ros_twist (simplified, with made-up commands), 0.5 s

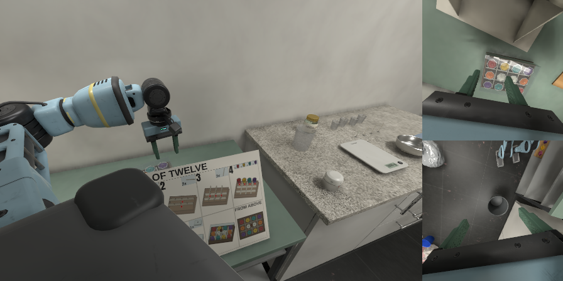R 330 -302 250, -1 1 -100, 0 100 1, 110. L 335 484 226, 0 -1 -100, -94 34 -1, 55. Base. Head 42 35. Camera 91 59 601, 61 55 -57, 67 -74 0

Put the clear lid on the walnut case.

right_twist: {linear: {x: 0.000, y: 0.000, z: 0.000}, angular: {x: 0.00, y: 0.00, z: 0.00}}
right_gripper: {position: 0.110}
left_twist: {linear: {x: 0.107, y: -0.199, z: 0.156}, angular: {x: 0.02, y: 0.01, z: 0.00}}
left_gripper: {position: 0.055}
cmd_vel: {linear: {x: 0.000, y: 0.000}, angular: {z: 0.000}}
head: {pan: 0.00, tilt: 0.00}
